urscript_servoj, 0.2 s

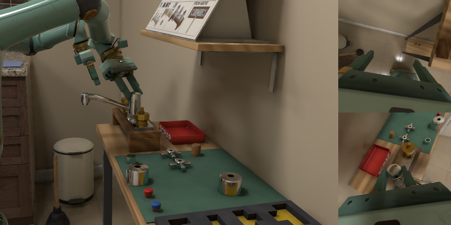R joints 128 -6 -119 85 -128 115 100, 549 -44 136, 40 -55 -74, -81 -58 0, 39. L joints 72 68 -48 129 112 -117 -87, 473 309 119, 34 0 -94, 0 -100 0, 110. Torso joints 230. Base. Camera 298 -1183 385, 30 92 -25, 95 -30 4
servoj([2.2425, -0.1069, -2.0805, 1.4919, -2.2269, 2.0145, 1.7389]) # right
rq_move(164) # right
servoj([1.2551, 1.1920, -0.8343, 2.2553, 1.9596, -2.0443, -1.5256]) # left
rq_move(0) # left
set_torso([0.230])
set_base([0.000, 0.000, 0.0000])

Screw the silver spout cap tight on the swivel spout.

servoj([2.2427, -0.1097, -2.0812, 1.4867, -2.2234, 2.0199, 1.7395]) # right
rq_move(132) # right
set_base([0.000, 0.000, 0.0001])
